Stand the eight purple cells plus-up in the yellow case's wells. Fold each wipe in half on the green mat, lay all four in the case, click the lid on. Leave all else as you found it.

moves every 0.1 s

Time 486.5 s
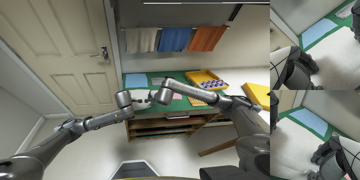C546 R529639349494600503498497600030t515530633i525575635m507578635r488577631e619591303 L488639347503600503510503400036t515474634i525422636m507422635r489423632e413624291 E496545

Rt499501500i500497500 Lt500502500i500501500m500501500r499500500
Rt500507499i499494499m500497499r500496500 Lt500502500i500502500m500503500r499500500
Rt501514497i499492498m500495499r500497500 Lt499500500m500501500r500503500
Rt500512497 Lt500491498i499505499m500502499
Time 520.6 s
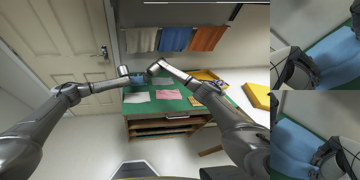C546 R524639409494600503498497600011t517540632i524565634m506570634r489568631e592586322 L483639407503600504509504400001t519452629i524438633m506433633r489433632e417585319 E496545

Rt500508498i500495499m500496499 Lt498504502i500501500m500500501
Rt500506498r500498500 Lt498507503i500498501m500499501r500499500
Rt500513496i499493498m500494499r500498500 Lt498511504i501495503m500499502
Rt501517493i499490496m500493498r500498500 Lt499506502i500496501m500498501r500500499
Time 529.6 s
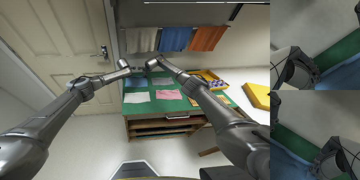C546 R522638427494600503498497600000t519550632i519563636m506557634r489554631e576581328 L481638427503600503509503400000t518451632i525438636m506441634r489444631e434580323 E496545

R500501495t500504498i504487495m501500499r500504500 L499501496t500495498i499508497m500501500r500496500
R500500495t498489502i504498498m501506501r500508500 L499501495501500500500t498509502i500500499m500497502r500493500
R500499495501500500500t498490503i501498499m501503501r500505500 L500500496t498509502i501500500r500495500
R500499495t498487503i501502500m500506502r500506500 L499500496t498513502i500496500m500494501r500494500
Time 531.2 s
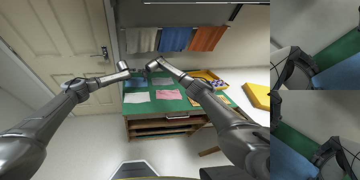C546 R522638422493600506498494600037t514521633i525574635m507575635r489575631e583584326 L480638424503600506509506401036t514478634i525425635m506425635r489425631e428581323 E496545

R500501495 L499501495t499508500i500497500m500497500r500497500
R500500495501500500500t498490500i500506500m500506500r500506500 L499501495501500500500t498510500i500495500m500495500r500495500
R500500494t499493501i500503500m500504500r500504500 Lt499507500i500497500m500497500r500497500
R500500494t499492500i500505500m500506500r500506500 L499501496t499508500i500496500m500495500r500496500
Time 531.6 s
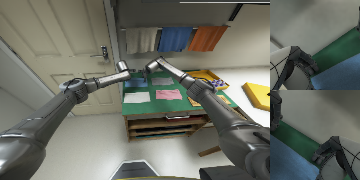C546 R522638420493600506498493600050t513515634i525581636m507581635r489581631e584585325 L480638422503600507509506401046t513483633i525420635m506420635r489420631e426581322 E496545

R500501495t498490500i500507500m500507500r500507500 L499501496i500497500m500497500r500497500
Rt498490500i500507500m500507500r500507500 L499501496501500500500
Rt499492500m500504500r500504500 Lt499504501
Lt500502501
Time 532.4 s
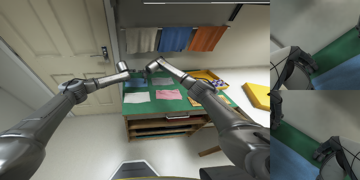C546 R522638419493600506498494600066t512508634i525590636m507590635r489591631e585585325 L480638421503600507509507401052t513484634i525416635m506416636r488415631e425582322 E496545

R502501494 L500502494501500500500
R502501494502500499500t499496499i500503500m500502500r500502500 L500501494
R502501494i500502500m500502500r500502500 L499501494501500500500t499506500i500498500m500498500r500498500
R502501494i500502500m500502500r500502500 L499501494t499505500i500499500m500499500r500499500
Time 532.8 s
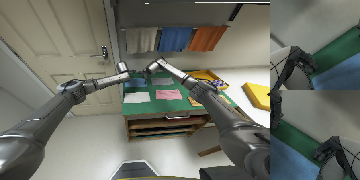C546 R523638417494600508498492600069t512507633i525592636m507592635r489593631e587585324 L480638420503600508509508401056t513485634i525413635m506413636r488413631e423583321 E496545

R502500494t499496500i500502500m500502500r500502500 L499501494501500500500t499507500i500497500m500497500r500497500
R502500494501500500500t499495501i500502500m500503501r500503500 L499501494t499506500i500499500m500499500r500499500
R502500494i500502500 L499501494501500500500t499508499i500497500m500497500r500496500
R502500494t499496500i500502500m500502500r500502500 L500501494i500499500m500499500r500499500
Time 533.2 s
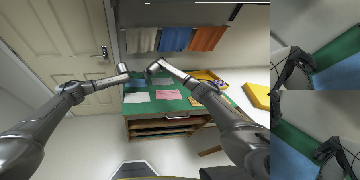C546 R524638415494599508498491600073t511505634i525595636m507595636r488596631e590586323 L480638418503600509509509401063t512490634i525411635m507411635r488410631e421583321 E496545

R502501494501499500500t499495500i500502500m500502500r500502500 L500501494501500500500t499508499i500496500m500496500r500496500
R502501494t499494500i500503500m500503500r500503500 L499500495t499506500i500498500m500498500r500498500
R502501494501500500500m500502500 L499500494t499507500i500496500m500496500r500496500
R502501494t499493499i500503500m500503500r500503500 L499500494501500501500
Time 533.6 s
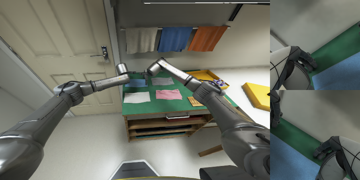C546 R524637413493599509498490600079t511503634i525598636m507598636r488599631e592586322 L480638416503599510509509401072t511496633i525407636m507407635r488406631e420584320 E496545

R502501494 L499500495t499505500i500496500m500496500r500497500
R502501494501500500500 L499500495501500500500
R502501495 L499501496t500502500
Lt500501500
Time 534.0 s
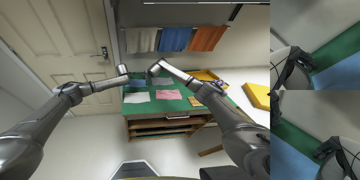C546 R525637412493599510499490599083t510500634i525599636m507600636r488600631e593587321 L480638415503599510510510401077t511497634i525404636m507404635r488404631e419585320 E496545

Rt500497499 Lt500500501
Rt500498499 Lt500500501
R500500499 L499500499t500499500
R500497499t500499500 L499498499t500499500
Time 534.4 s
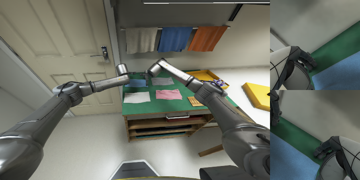C546 R525637412493599510499490600084t510500633i525599636m507600636r488600631e594587321 L480637415503599510510510401076t511497634i525404636m507404635r488404631e419585320 E496545

R500493499 L499494499t500498500
R499489499t500501501 L500491499501501500500t500498500
R498487500t500503501m500499500r500498500 L501489499t500501500i500501500m500501500r500501500
R498490501t501506501i500496500m500496500r500496500 L501490500500501499500t500498500i500503500m500503500r500502500
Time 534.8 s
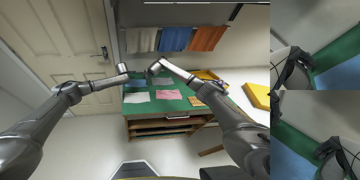C546 R525634412493599510498490599082t510501634i525599636m507599636r488599631e594585321 L481634415503599511509511401075t511495634i525405636m507405635r488405631e418583320 E496545

R497494503499501501500t501506500m500495500r500495500 L502492501499502499500t501497500i500504500m500504500r500503500
R496497504498502501500t501503500i500496500m500495500r500495500 L503496502499503498500i500505500m500505500r500504500
R496498505t501503500i500496500m500495500r500495500 L504497503499503498500t501496500i500504500m500504500r500505500
R496498505499501501500t501504500i500496500m500495500r500495500 L504498503498502498500i500504500m500504500r500505500
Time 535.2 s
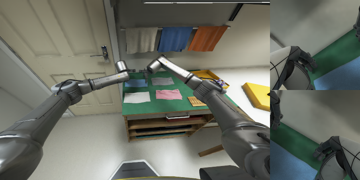C546 R524633414492599508500492600070t511506634i525593636m507593636r488593631e592584323 L482633416506599509505508400065t512491634i525410636m507410636r488410631e419582320 E496545

R496498504499501502500t501505500i500495500m500495500r500495500 L504498502498503498500t501496500i500504500m500504500r500504500
R497499504498502501500t501507500i500496500m500495500r500495500 L504499502499503498500t501496500i500505500m500505500r500504500
R496499504499502501500t501505500i500495500m500494500r500495500 L503499502499503498500t501495500i500505500m500505500r500504500
R495498504499502501500t501506500i500495500m500494500r500495500 L504499502499502498500t501496500i500505500m500505500r500505500
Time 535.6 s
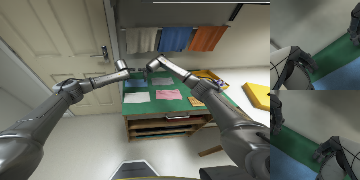C546 R522633416490599506503494600057t512513634i525588636m507586636r489586631e589583324 L484633417508599506501506400053t513486634i525416636m507416636r488415631e420581321 E496545

R496498504499501501500i500495500m500495500r500495500 L503498503499502498500t501496500m500503500r500503500
R498499503t501504500i500495500 L502498501499502498500t501496500
Rt501504500 Lt500499500
Rt500506499i500496499m500498499 Lt500495499i499503499m500502499
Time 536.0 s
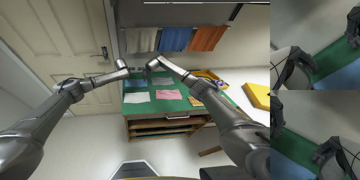C546 R521633417490599505503495600047t513519634i525582636m507582636r489582631e587583325 L485633418510599504500505400048t513482634i525419636m507418635r488417631e421581321 E496545

Rt500500501i500499500m500500499 Lt500498500i499500500m500500499
Rt500500501 L500499499i500499500m500499500
Rt500499500m500501500
R500501498e495505500 L500501499
R500505498 L499506498
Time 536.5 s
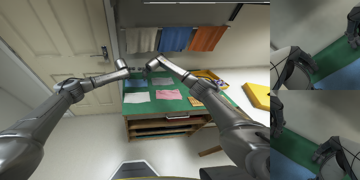C546 R522633417490599505503495600045t513520634i525581636m507582635r489582631e587583325 L485633418511599505500505400046t513481634i525419635m507418635r488417631e421581321 E496545

R499509499 L499510498e504503500
R499509500 L500510499
R499508499 L500507499
R500505498 L500506498
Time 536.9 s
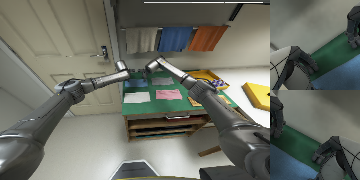C546 R521637417490599505503495600046t513520634i525581636m507582635r489582631e586585324 L485637418510599504500504400046t513481634i525419635m507418635r488417631e422582321 E496545

R500504498 L500504498
L500502499
R499502499
L500502499
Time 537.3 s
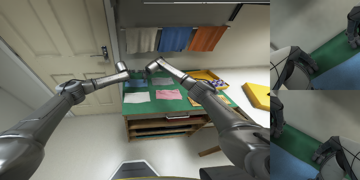C546 R521638417490599505503495600045t514520634i525581636m507582635r489582631e586586325 L485638418510599504500504400046t513480634i525419635m507418635r488417631e422583321 E496545

hold
R500501499500501500500 Lt500499500
hold
hold
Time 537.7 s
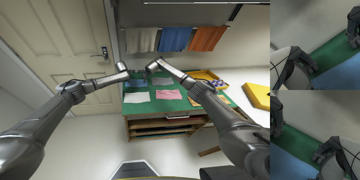C546 R521638418490599505504495600045t514520634i525581636m507582635r489582631e585586325 L485638418510599504500504400046t514480634i525419635m507418635r488417631e423583321 E496545

R499501498t500502501i500498500m500498501r500498500 L500501498501500500500t500498500i500502500m500503500r500503500
R499501497501500500500t500506499i500496499m500499500r500494500 L499501497t500493500i500503500m500502500r500506500
R500501496t500501500i500498500r500499500 L499502496t500499500i500501500m500501500r500501500
R500501496501500500500t500503500i500496500m500496500r500497500 L499502496502500500500t501497500i500503500m500503500r500502500
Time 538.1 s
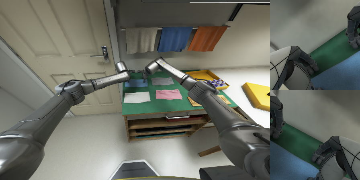C546 R521638417490599506504495600040t514523634i525578635m507580635r489579631e586586324 L485638418510599505499505400041t514477634i525421635m506420635r488421631e422583321 E496545

R500501496501500500500t500503500m500495500r500497500 L500502496t501496500i500504500m500505500r500503500
R500501496501500500500i500495500m500495500r500495500 L500502496i500505500m500505500r500505500
R500501496501500500500t500503501m500495500r500496500 L499502496t501497500i500505500m500505500r500504500
R500501496501500500500t500502501i500496500m500495500r500496500 L499502496501500500500t501497500i500505500m500505500r500504500
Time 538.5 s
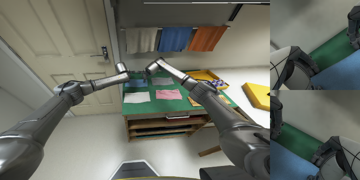C546 R522638415490599507504494600029t515528634i525573635m507574635r489574631e587587324 L485638416510599506499506400030t515473634i525427635m506427635r488426631e420584321 E496545

R500501496501500500500t500502501i500497500m500496500r500497500 L499502496t500497500r500504500
R500501496501500500500t501504500i500496500m500496500r500496500 L499502496502500500500t500497500i500504500m500504500r500504500
R500501496501500500500t500502500i500499500m500499500r500496500 L500502496t500497500m500503500r500503500
R499502497501500500500t501513497i499492498m500496499r500494500 L500502496i500504500m500504500r500504500
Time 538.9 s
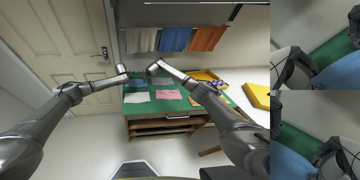C546 R522638414490599508504493600020t516533634i525569635m507570635r489569631e589587323 L485638415510599508499508400021t515469634i525432635m506432635r489431631e419585320 E496545

R499502497501500500500t502524491i498486495m500492497r500495500 L500502496t500498501i500503500m500503500
R500501497501500500500t503530487i498482493m499490496r500496500 L500502496501499499500t500498501
Rt502521490m499492497r500497500 Lt500498501
R500499498t501517492i499489496 Lt500493498i499505499m500503499r500503500
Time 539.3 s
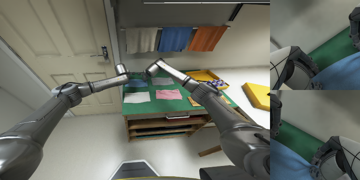C546 R522639414490599509503492600000t518547630i524561633m506562632r489563631e590588323 L485638414511599509500509400015t516465634i525434635m506434635r489433631e418585319 E496545

Rt501516493m500496499r500498500 Lt502482494i499512497m500507498r500506500
Rt500513495i499490497m500497500r500498500 Lt502478492i498513495m500508497r500507500
Rt500509497i499491498r500497500 Lt500488496i499507498m500505499r500505500
Rt499504499i499494499m500498500 Lt499497499i499504499m500501500r500504500
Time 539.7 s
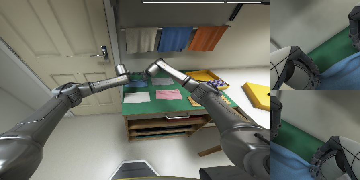C546 R522639413490599509503492600000t518547631i524561634m506561633r489560631e590588322 L485639414511599509500509400000t518454631i524440634m507441634r489440632e418586319 E496545

Rt499501500i499496499m500499500r500498500 Lt499501501i500503500
Rt499499501i500497500m500500501r500498500 Lt499502501i500502500m500500501r500503500
Rt499497502i500499500 Lt499503502i500501500
Rt499496502m500501501 Lt499504501
Rr500499500 Lr500501500
Rt499497501i500500501r500499500 Lt499504501r500501500
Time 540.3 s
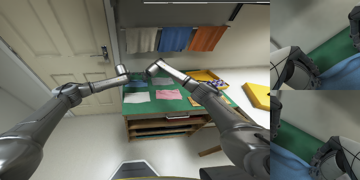C546 R522639413490599509504492600001t517543633i524560635m506561634r489557631e590588322 L485639414511599509500509400001t517458633i524441635m507441634r489444632e418586319 E496545

Rt499496501i500501501
Rr500499500
Li501499501m500500501
Lt499504502
Lt499504501
Rt499496501i501500500 Lt499503501i500501500r500501500
Lr500502500
Rr500501500 L499501498r500500499
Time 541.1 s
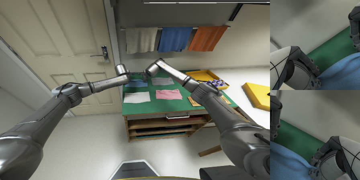C546 R522639413490599509504492600003t517542633i525561635m506561635r489557631e590588322 L485638414511599509500509400002t517459633i525441636m507441635r489446632e418586319 E496545

R500500498r500505500 L499501497t500502501i500499500m500499500r500497500
Rt499497501r500504500 L499501496t500501501m500498500r500493500
Rt500504499i499496499m500499500r500499500 L499501495t499503501i500501500m500501500r500496500
R500500498t501514495i498491496m500496498 L499501495t500500501i500505500m500505500r500505500
